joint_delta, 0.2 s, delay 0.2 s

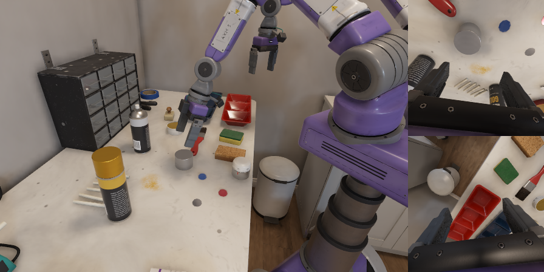R joints -25 46 -1 86 -21 58 37, 488 13 1031, 0 0 -100, 0 100 0, 94. L joints -11 51 -52 114 20 9 37, 398 419 882, 7 32 -94, -98 22 0, 94. Torso joints 284. Camera -179 731 1267, 72 -48 -51, -54 -84 3

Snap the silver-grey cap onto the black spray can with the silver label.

R500500500501500500500500 L483602523456555491569500
